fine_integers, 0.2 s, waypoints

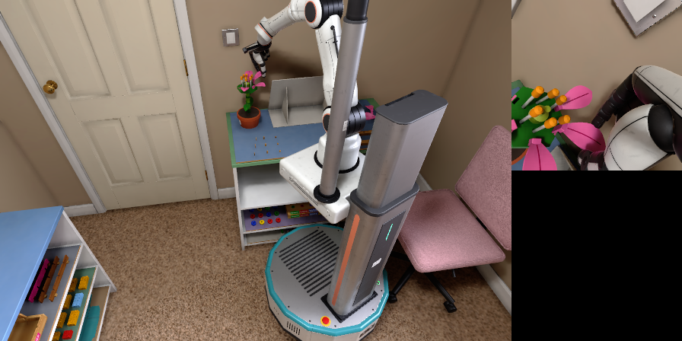R 744 -95 1059, 0 -21 -98, 99 -13 3, 21, tips 21 37 177, 22 97 178, 9 62 96, -14 59 85, -31 58 77. Base. Camera -574 730 1766, 64 -37 -67, -53 -85 -4
74371,-9464,105852,22371,19634,-2082,2109,2136,3705,17672,2158,9661,17834,903,6227,9557,-1436,5887,8475,-3087,5779,7675,0,0,0

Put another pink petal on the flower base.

74651,-9814,105052,22373,19635,-2089,636,2210,4293,17571,2219,9083,17731,892,6221,9592,-1469,5914,8476,-3042,5784,7630,14,-2,1
